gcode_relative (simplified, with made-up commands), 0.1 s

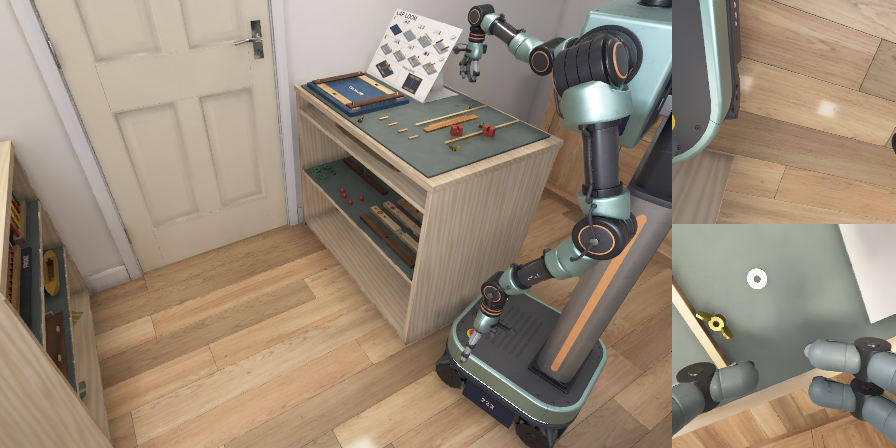R 635 -419 903, 0 0 -100, 79 -61 0, 26, tips 0 -22 130, 12 21 130, -12 21 130. L 80 286 428, 0 6 -100, 3 100 6, 126, tips 0 75 145, 12 -74 147, -12 -74 147. Base. Camera -137 1115 1480, 55 -56 -62, -71 -70 0

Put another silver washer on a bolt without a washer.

T1 G91 G1 X-0.4 Y-11.5 Z6.8 A0.0 B0.0 C1.7 S26.0
